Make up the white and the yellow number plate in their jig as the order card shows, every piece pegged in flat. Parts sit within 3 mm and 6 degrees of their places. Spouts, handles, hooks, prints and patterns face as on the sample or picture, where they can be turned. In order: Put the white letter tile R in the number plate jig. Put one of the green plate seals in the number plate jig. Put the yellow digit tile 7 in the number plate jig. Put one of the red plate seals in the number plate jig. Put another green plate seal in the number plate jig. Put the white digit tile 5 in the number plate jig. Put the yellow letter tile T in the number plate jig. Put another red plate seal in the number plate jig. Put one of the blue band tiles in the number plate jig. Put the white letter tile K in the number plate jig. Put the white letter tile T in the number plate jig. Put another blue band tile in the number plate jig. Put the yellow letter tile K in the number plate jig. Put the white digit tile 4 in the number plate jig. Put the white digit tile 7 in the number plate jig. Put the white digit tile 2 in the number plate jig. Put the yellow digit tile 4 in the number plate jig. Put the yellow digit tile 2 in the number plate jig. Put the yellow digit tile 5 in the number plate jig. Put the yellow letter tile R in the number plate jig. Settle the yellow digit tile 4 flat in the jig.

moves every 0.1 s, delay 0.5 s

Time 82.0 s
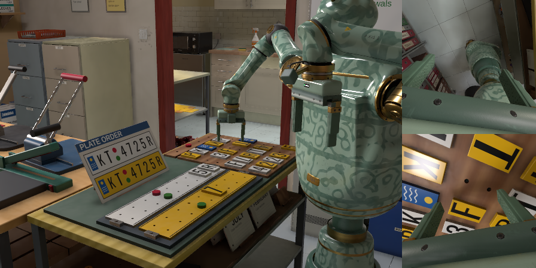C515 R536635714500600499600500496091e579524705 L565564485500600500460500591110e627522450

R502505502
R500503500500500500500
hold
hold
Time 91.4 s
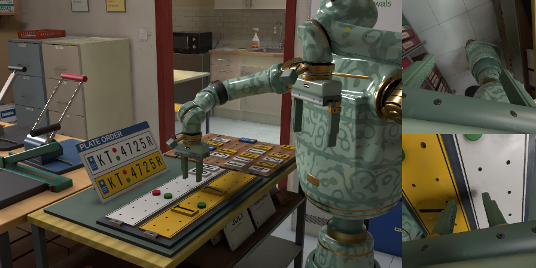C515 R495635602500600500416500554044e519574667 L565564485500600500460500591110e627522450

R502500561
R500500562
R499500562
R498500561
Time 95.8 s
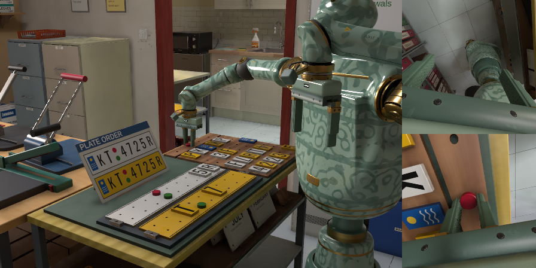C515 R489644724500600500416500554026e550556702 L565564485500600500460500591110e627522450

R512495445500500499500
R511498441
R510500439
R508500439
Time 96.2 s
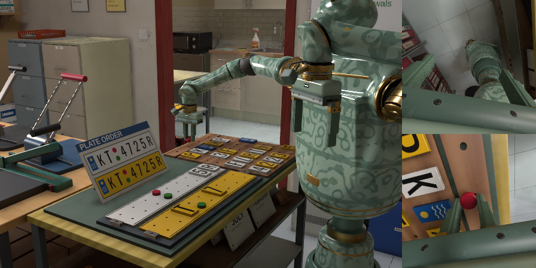C515 R490637720500600500416500554026e554551704 L565564485500600500460500591110e626522450

R507500438
R506499438
R504499440
R502500440
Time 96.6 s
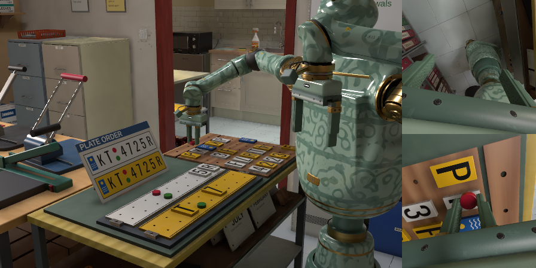C515 R495635697500600501416499554026e559547706 L565564485500600500460500591110e626522450

R501500439
R501499439500500499500
R499499439
R499499439
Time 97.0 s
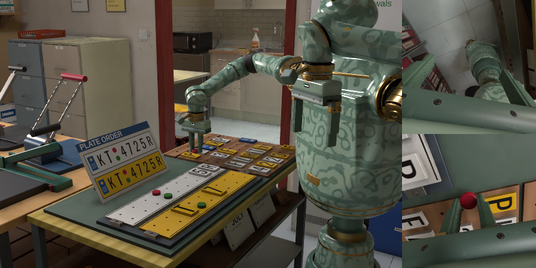C515 R498635670500600501416499554026e554550704 L565564485500600500460500591110e627522450

R498499440e466520464
R497499440
R496499440
R497500440
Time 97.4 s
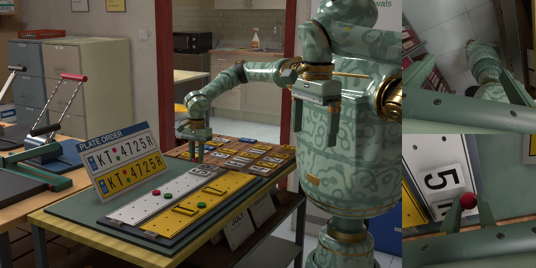C515 R498635643500600500416500554026e542561697 L565564485500600500460500591110e627522450

R496500439
R495500440
R496503444
R496506450
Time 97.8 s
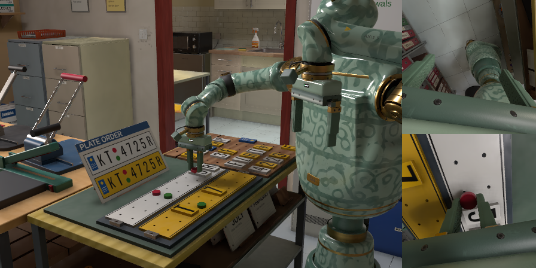C515 R497635616500600500416500554026e527570681 L565564485500600500460500591110e627522450

R497507463
R498508478
R499507490
R500505497
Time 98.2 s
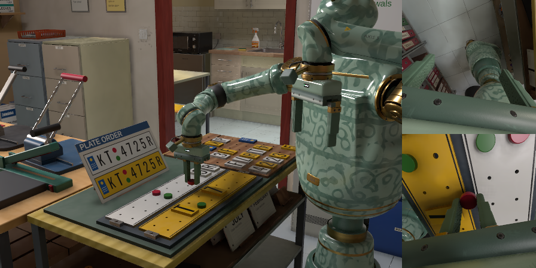C515 R495635590500600500416500554026e516576658 L565564485500600500460500591110e627522450

R500502500500499500500
hold
hold
hold
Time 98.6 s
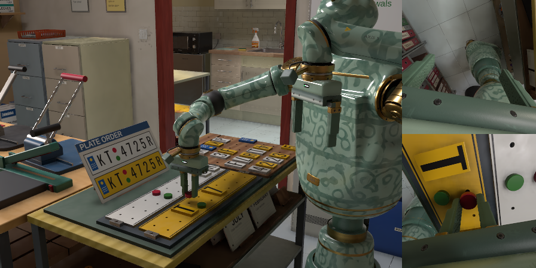C515 R494639573500600500416500554026e513579642 L565564485500600500460500591110e627522450

hold
R500500501
R500499502
hold
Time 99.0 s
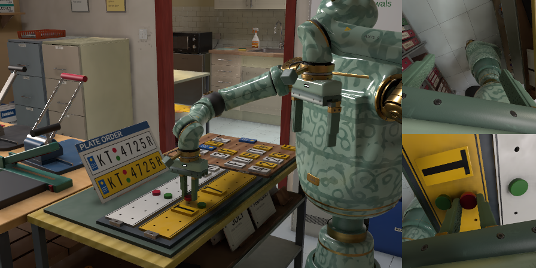C515 R494640572500600500416500553026e513579641 L565564485500600500460500591110e627522450

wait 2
R500501500
R499503500
R500504500
R500504500
R501504500
R501505500
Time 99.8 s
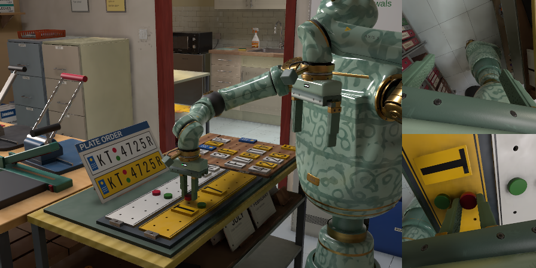C515 R494640572500600500416500554026e513579641 L565564485500600500460500591110e627522450

R500506500
R500506500
R500507500
R500508500
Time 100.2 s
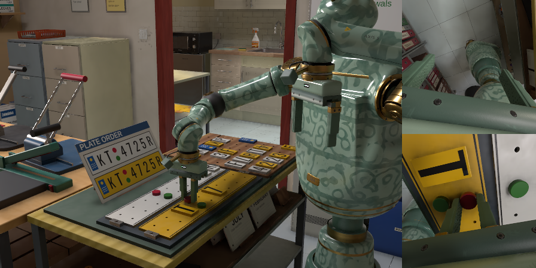C515 R493642572500600500416500554026e513580641 L565564485500600500460500591110e627522450

hold
hold
R500504500
R500501500500500500511
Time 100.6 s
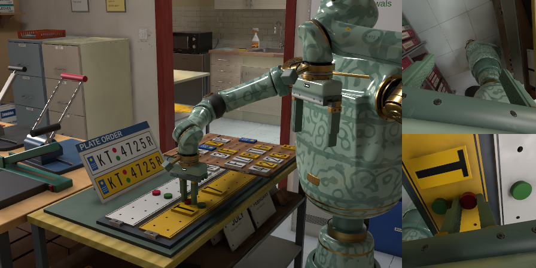C515 R493643572500600500416500554026e514581641 L565564485500600500460500591110e627522450

R501500500
hold
hold
hold
R500497500
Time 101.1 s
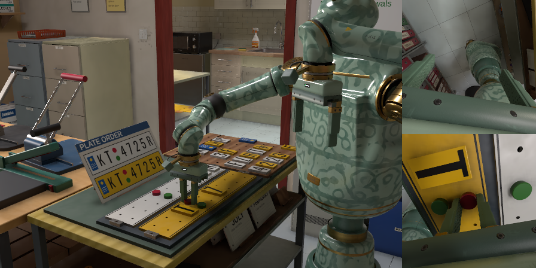C515 R493643572500600500416500553026e514581641 L565564485500600500460500591110e627522450

R500493500
R500488500
R501484501
R501483501
R500484500
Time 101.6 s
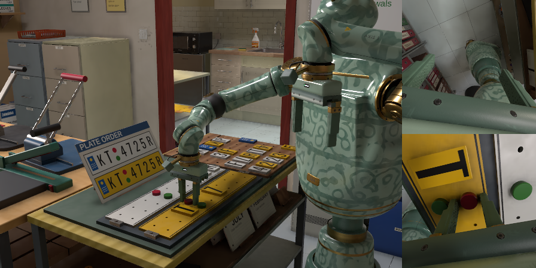C515 R493643572499600500415499553037e514581641 L565564485500600500460500591110e627522450

R500487500
R500491500
R501495500
hold
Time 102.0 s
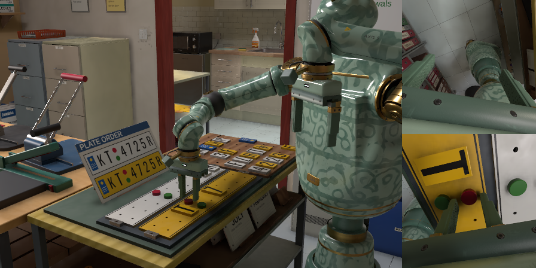C515 R493639572500600500416500553037e513578641 L565564485500600500460500591110e627522450

hold
R500500501
hold
hold
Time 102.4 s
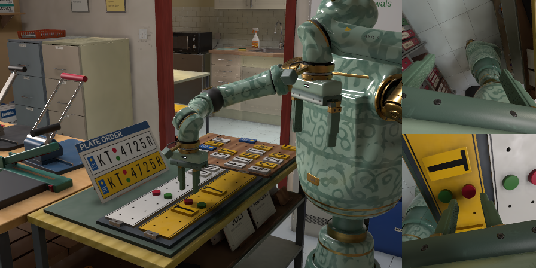C515 R493633572500600500416500554037e512575642 L565564485500600500460500591110e627522450

hold
B501501500
B504503500
B509506500
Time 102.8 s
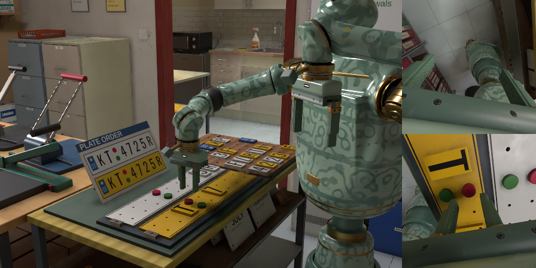C515 R493633572500600500416500554037e512575642 L565564485500600500460500591110e627522450

B514510500
B518513500
B521514500
B523516500
B524517500
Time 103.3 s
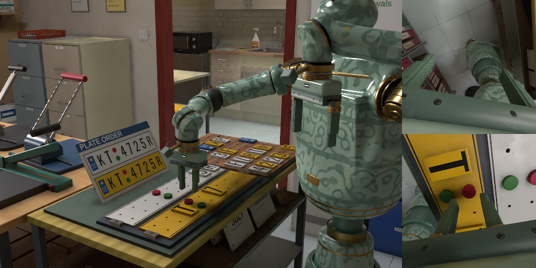C515 R493633571500600500416500554037e511575641 L564564484500600500460500591110e626522449

B525517500
B524516500
B522515500
B519513500
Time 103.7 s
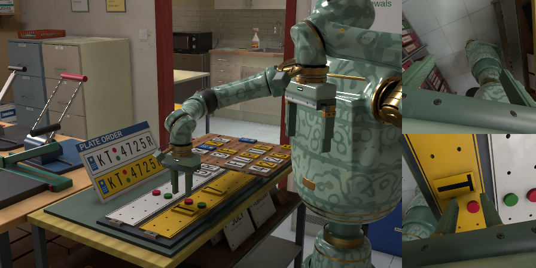C515 R487633562500600500416500554037e506575633 L559564475500600500460500591110e621522441

B516511500
B512508500
B507505500
hold
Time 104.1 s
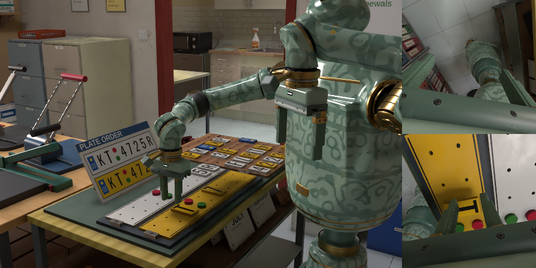C515 R480633551500600500416500554037e499575622 L552564464500600500460500591110e614522430

hold
hold
hold
R500500499
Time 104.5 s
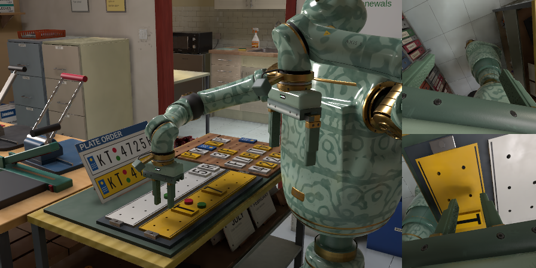C515 R476633545500600500416500554037e495575615 L548564457500600500460500591110e610522423

hold
hold
R501499504500502500540
R502500508500504500540
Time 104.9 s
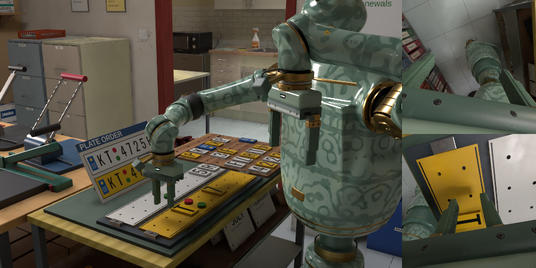C515 R476633545500600500416500554037e495575614 L548564457500600500460500591110e609522422

R504500521500511499539
R507500535500518499500
R509501548500525500500
R511501555500529500500
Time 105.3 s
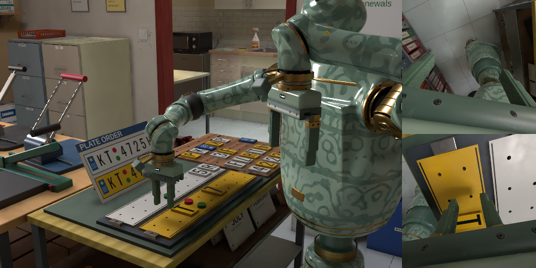C515 R476633545500600500416500554037e495575614 L548564457500600500460500591110e609522422

R512501559500531499500
R512501560500532499500
R512501560501532499500
R512501560501532499500
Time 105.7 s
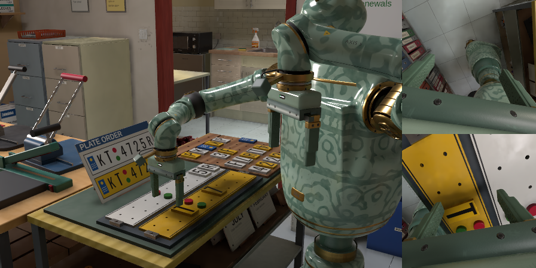C515 R479633556500600500429500570090e496576623 L548564457500600500460500591110e609522422

R511501560500532499500
R511501560500532500500
R512501559500532500500
R512500559500532499500
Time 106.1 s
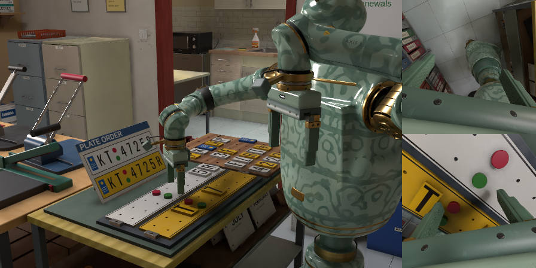C515 R483633582500600499469501595090e507575647 L548564457500600500460500591110e609522422

R511500560501532499500
R511501560501532499500
R511501559500532500500
R511501560500532500500e529468506
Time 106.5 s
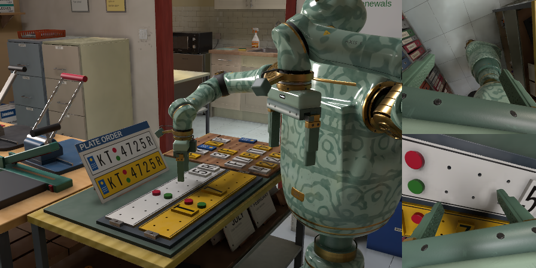C515 R488634608499600499517501598090e523566667 L548564457500600500460500591110e609522422

R511501560500532499500e526476504
R511501559500531499500e524482503
R511501560500531500500
R511500560500532500500
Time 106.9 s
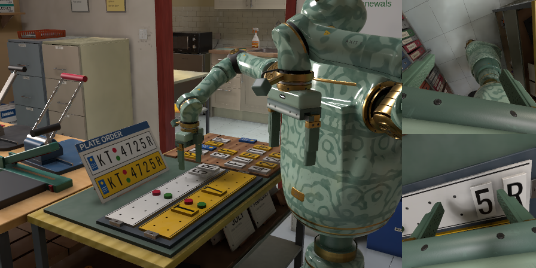C515 R493634635500600500562500579090e538546677 L548564457500600500460500591110e609522422

R511500560501532500500
R511501560501531499500
R511502559500531499500
R511502559500531500500e506508503
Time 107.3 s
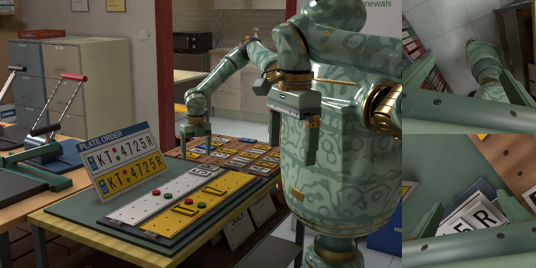C515 R498634658500600500589500546090e550534679 L548564457500600500460500591110e609522422

R511505556500529500500e502514504
R510508549501526500500e496515503
R506509536501519500500e493514502
R504509522501512499500
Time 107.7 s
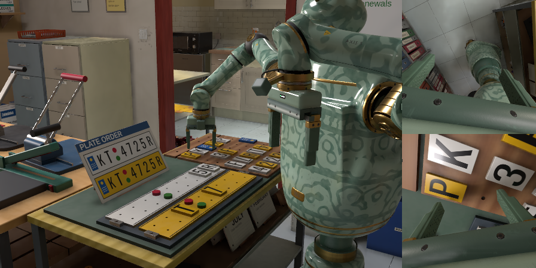C515 R503635687500600500600500493090e556531680 L548564457500600500460500591110e609522422

R502508510500506500500
R500506503
R500503501
hold
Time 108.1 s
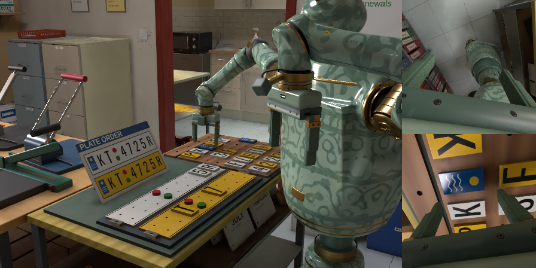C515 R508637711500600500588500452090e557536681 L548564457500600500460500591110e609522422

hold
hold
hold
R500500499
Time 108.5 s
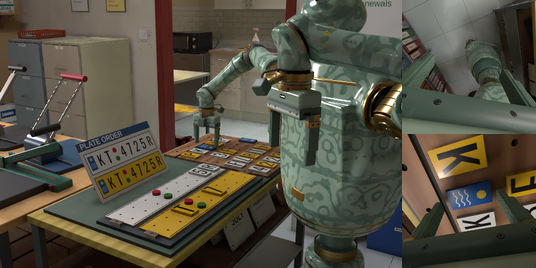C515 R509640715499600499584500445090e554540681 L548564457500600500460500591110e609522422

hold
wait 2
R501502499500499500500
R502505499
R502508499500499500500
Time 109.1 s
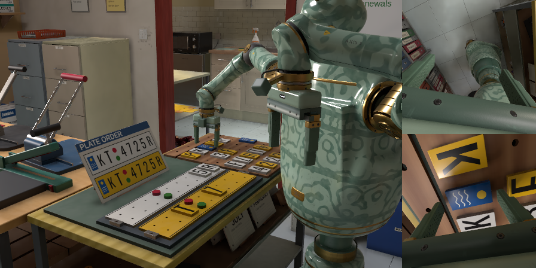C515 R509641715500600500584500446090e554541681 L548564457500600500460500591110e609522422

R501508500
R500506500
R500504500501500500460
R500502500501500500460
R501500500500500500460
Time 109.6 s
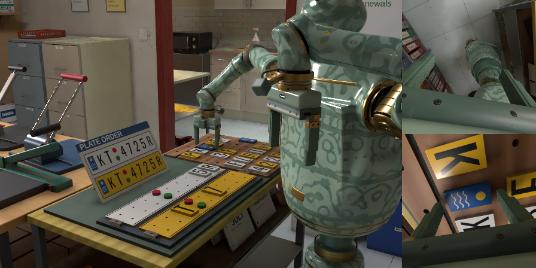C515 R509642714500600500584500446090e554541681 L548564457500600500460500591110e609522422

R501499500500500500490
R500499500500500500490
R500497500500500500490
R500493500
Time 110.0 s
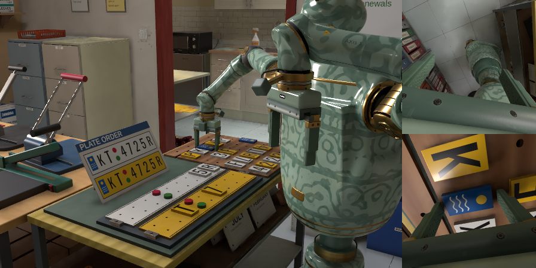C515 R509645714500600500585501447077e553542681 L548564457500600500460500591110e609522422

R501489500
R500486498500499500500
R499484489500494500500
R498484479500489500500
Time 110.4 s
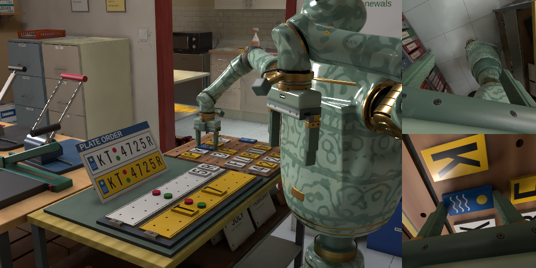C515 R509645714500600500585500447075e553542681 L548564457500600500460500591110e609522422

R495488463499482500500
R493492449499474500500e506487498
R490495441500470500500e502491498
R487498438500468500500
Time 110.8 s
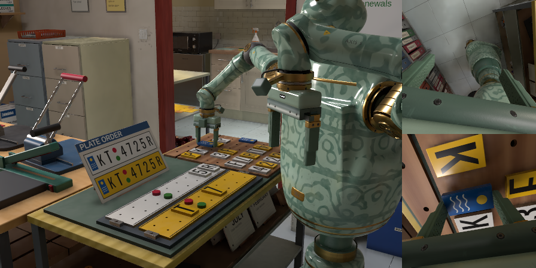C515 R509640713500600500586501448075e555540681 L548564457500600500460500591110e609522422

R486499437500467500500
R485500436499467500500
R483500437499467500500
R482499438500467500500
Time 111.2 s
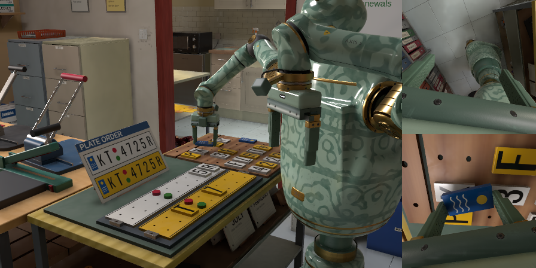C515 R507635699500600500596500472075e558533680 L548564457500600500460500591110e609522422

R481499439500467500500
R480499439499467500500
R478499439499467501500
R477499440500467501500
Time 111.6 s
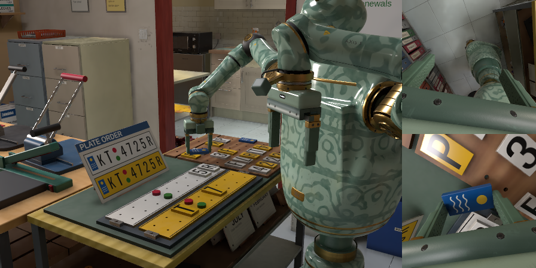C515 R499635668500600500596500528075e553531679 L548564457500600500460500591110e609522422

R477500440500467501500
R475500440499468501500
R474499441500468500500e461545468
R474499441500467500500
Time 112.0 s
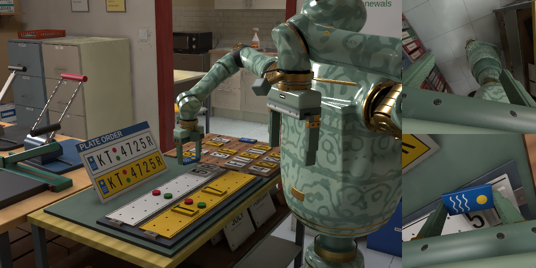C515 R490635641501600500570499571075e542541678 L548564457500600500460500591110e609522422

R473498441500466501500
R474499442500467501500
R473499442500467501500
R472499441499467501500
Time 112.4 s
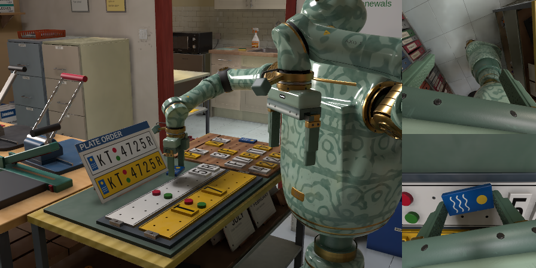C515 R480635614500600500528500596075e527562670 L548564457500600500460500591110e609522422

R472500442499467501500
R472501443499467501500
R473503447499469501500
R476506453499473502500
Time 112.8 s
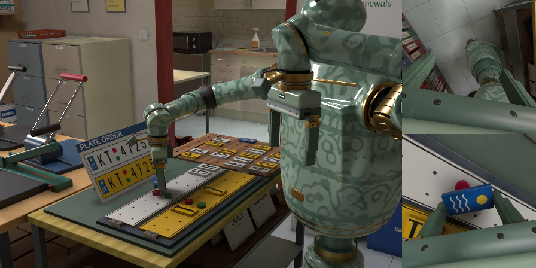C515 R468635588501600500478500597075e509575651 L548564457500600500460500591110e609522422

R482508465499480502500
R488509478499487501500
R495508491
R499506498
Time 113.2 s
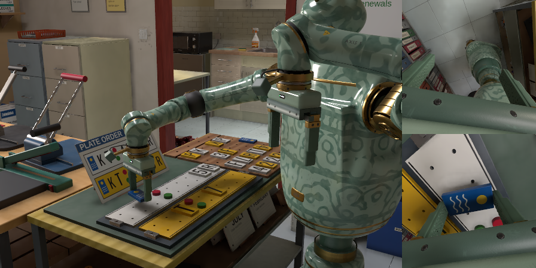C515 R455635563501600500433500574075e497575625 L548564457500600500460500591110e609522422

R500503501500500500500
R500501501
hold
hold
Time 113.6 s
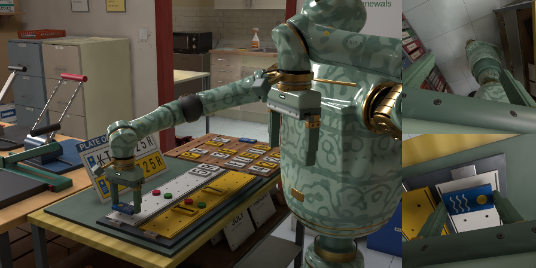C515 R448639549500600500416500554075e494574605 L548564457500600500460500591110e609522422

hold
hold
R501500501
hold
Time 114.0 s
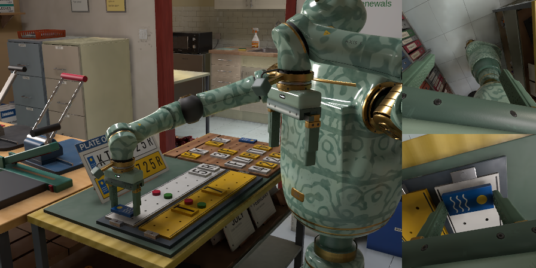C515 R448640549500600500416500554075e494575604 L548564457500600500460500591110e609522422

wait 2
R501500502
R502501503
R502502502
R502502501
R501502501
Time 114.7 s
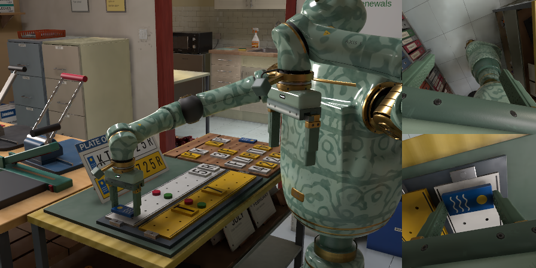C515 R448640549500600500416500554075e494575604 L548564457500600500460500591110e609522422

R500502501
R500504500
R500505500
R501505500
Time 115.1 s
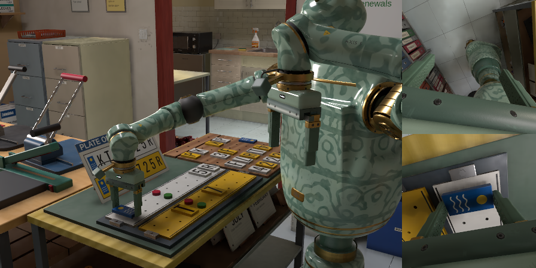C515 R449641550500600500416500554075e494576605 L548564457500600500460500591110e609522422

R501506500
R501508500
R501508500
R501508500
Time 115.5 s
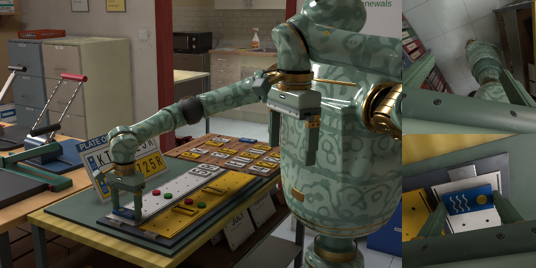C515 R449642550500600500416500554075e494576605 L548564457500600500460500591110e609522422

hold
hold
R501504501
R501501501500500500513
